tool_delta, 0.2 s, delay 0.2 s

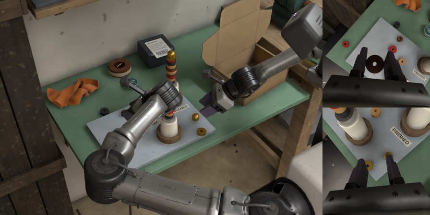R 138 1087 1126, -70 71 3, 4 0 100, 40. L -105 993 1014, -62 70 35, 50 0 87, 36. Base. Camera 1989, -1 69 72, 100 1 0

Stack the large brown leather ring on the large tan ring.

R500500500 L501529440474499525490 B500500500
